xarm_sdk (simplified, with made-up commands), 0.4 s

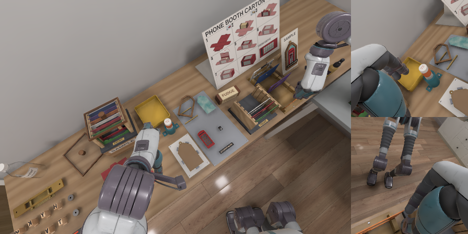R 647 -128 143, 9 -6 -99, -90 42 -11, 1, tips 21 43 153, 24 73 155, 9 54 93. L 469 475 240, 0 0 -100, -100 0 0, 119, tips 21 14 152, 30 -130 154, 6 -130 154. Base. Camera 346 375 790, 39 4 -92, -13 -99 -10
right.set_servo_cartesian([647.2, -128.4, 142.9, -173.6, -0.8, -115.0])
right.set_gripper_position(5)
right.move_thumb(21.1, 42.7, 152.9)
right.move_index(24.1, 73.3, 155.1)
right.move_middle(8.7, 54.2, 92.8)
left.set_servo_cartesian([468.9, 475.1, 240.2, -180.0, 0.0, -90.0])
left.set_gripper_position(850)
left.move_thumb(21.4, 13.5, 151.9)
left.move_index(29.9, -129.6, 153.6)
left.move_middle(5.8, -130.1, 154.5)
base.move(0.0, 0.0, 0.0)

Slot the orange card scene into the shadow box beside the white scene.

right.set_servo_cartesian([651.3, -164.6, 126.1, -185.0, -1.6, -83.0])
right.move_thumb(21.1, 42.8, 152.9)
right.move_index(24.1, 74.2, 154.5)
right.move_middle(8.7, 53.9, 92.7)
left.set_servo_cartesian([469.2, 474.9, 239.9, -180.0, 0.0, -90.0])
base.move(-0.1, 0.0, 0.0)
